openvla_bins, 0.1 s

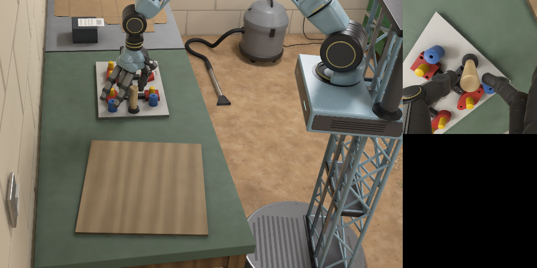R -246 -161 1925, -8 79 61, -64 43 -64, 42, tips 0 -34 176, 30 115 165, 0 32 178, -30 119 162. Base. Camera 2031, 9 -79 -61

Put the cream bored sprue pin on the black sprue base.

128 126 127 128 128 128 71 128 128 128 128 128 128 128 128 128 128 129 127 128 128 128
